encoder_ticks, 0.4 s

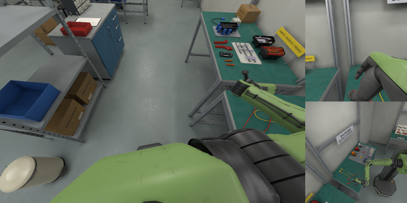R joints -21 73 97 -93 154, 356 -696 102, 39 -65 -66, -57 -73 38, 19, tips 15 23 125, 15 70 125, 7 44 74, -10 40 66. Torso joints 651. Base. Camera 115 -13 578, 48 -9 -87, -18 -98 0
1806,2883,3152,995,3796,19,15,23,125,15,70,125,7,44,74,-10,40,66,651,0,0,2048

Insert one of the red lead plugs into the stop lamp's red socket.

1846,2806,3073,979,3906,19,15,23,125,15,71,126,7,44,74,-10,40,66,651,0,0,2048
